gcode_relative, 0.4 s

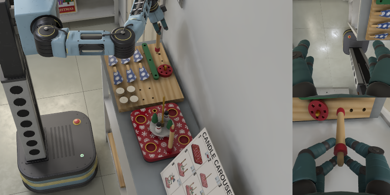R 574 -28 225, 38 0 -92, 1 100 1, 13, tips 19 -16 130, 19 13 130, -19 5 130, -19 -6 130. L 402 255 320, 0 0 -100, 0 -100 0, 112, tips 19 66 131, 19 -66 131, -19 -66 131, -19 66 131. Base. Camera 125 -1450 1475, 17 63 -76, 97 -22 4

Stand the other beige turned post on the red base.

T1 G91 G1 X-24.0 Y-89.6 Z0.5 A-0.2 B-0.3 C-3.6 S0.0
